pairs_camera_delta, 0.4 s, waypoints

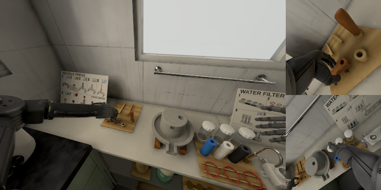R 354 75 288, -84 11 53, 53 38 76, 40, tips 58 73 72, 29 120 81, 5 132 82, -19 124 78, -41 102 71. L -202 164 651, -25 76 60, -24 56 -80, 27, tips 13 -20 104, 20 -59 105, 5 -60 105, -8 -34 55, -17 -33 50. Base. Camera 547, 0 -82 -58

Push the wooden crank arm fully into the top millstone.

R: position x=+0 y=+0 z=+0 index index_x=+0 index_y=+2 index_z=-3 middle middle_x=+0 middle_y=+0 middle_z=+0 ring ring_x=+0 ring_y=+0 ring_z=+0 little little_x=+0 little_y=+2 little_z=-3 | L: position x=+1 y=+3 z=+2 rotation rx=+0.1 ry=+0.1 rz=+0.0 grip=-5 thumb thumb_x=+0 thumb_y=-3 thumb_z=+0 index index_x=+0 index_y=+2 index_z=+0 middle middle_x=+0 middle_y=+2 middle_z=+0 ring ring_x=+0 ring_y=+1 ring_z=+0 little little_x=+0 little_y=+0 little_z=+0 | base forward=+0 left=+0 turn_left=+0.0
